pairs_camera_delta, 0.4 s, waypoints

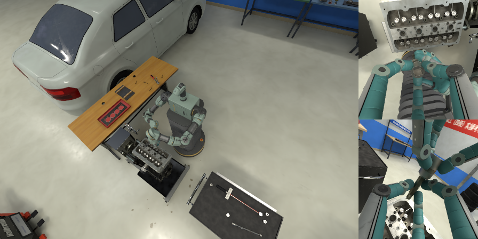R -231 251 1469, 15 85 -50, -98 19 4, 15, tips 0 -17 147, 12 8 147, -13 8 146. L -233 228 1418, -4 48 87, -98 -19 6, 17, tips 0 15 145, 15 -10 144, -13 -9 145. Base. Camera 2515, -9 -49 -87

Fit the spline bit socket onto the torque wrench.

R: position x=+0 y=+0 z=+0 grip=-6 thumb thumb_x=+0 thumb_y=+1 thumb_z=-1 index index_x=-7 index_y=-5 index_z=-1 middle middle_x=+0 middle_y=+0 middle_z=+0 | L: position x=+0 y=+0 z=+0 grip=-15 thumb thumb_x=+2 thumb_y=-18 thumb_z=-10 index index_x=-31 index_y=+17 index_z=-24 middle middle_x=+27 middle_y=+11 middle_z=-18 | base forward=+0 left=+0 turn_left=+0.0
